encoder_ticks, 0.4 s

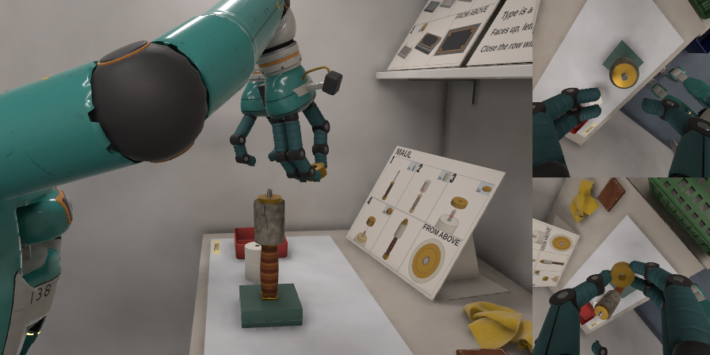R joints 116 51 -57 92 89 -97 -161, 553 -64 1125, 34 12 -93, -61 -72 -32, 21, tips 0 -19 145, 12 18 146, -12 18 146. L joints 119 56 -65 91 106 -104 103, 499 118 1098, 3 -3 -100, -78 -62 -1, 48, tips 0 33 130, 12 -32 130, -12 -32 130. Torso joints 431. Base. Camera 414 -742 1247, 10 98 -20, 99 -10 0
3372,2627,1396,3092,3056,941,221,21,0,-19,145,12,18,146,-12,18,146,3397,2690,1307,3082,3257,864,3220,48,0,33,130,12,-32,130,-12,-32,130,431,0,0,2048

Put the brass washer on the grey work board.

3371,2627,1396,3093,3056,942,221,6,0,1,136,12,2,140,-12,4,140,3405,2647,1253,3048,3256,887,3166,48,0,33,130,12,-32,131,-12,-32,131,432,0,0,2048
